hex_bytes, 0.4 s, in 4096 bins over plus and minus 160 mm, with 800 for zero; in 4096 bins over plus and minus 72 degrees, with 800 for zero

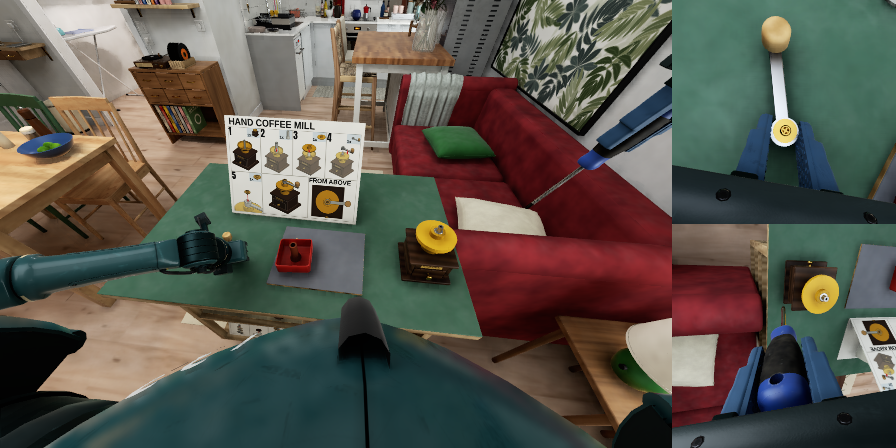R 395 152 293, -23 97 13, -96 -20 -18, 32. L -279 522 343, -11 87 48, 97 0 24, 23. Base. Head 5 48. Camera 1394, 0 74 67, 100 0 0

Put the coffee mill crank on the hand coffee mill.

800800800800800800FFF9307FB5ED800800800FEB800800800800800
